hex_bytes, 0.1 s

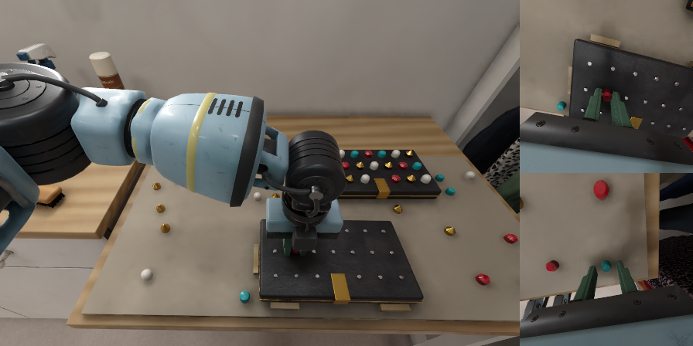R 514 445 143, -2 100 0, 100 2 -1, 34. L 66 415 208, 0 100 -1, 100 0 -2, 18. Base. Head 0 46. Camera 476, 0 72 70, 100 0 0

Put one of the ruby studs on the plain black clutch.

8007FF81D800800800AFD8027FF80F800800800FFF800800800800800
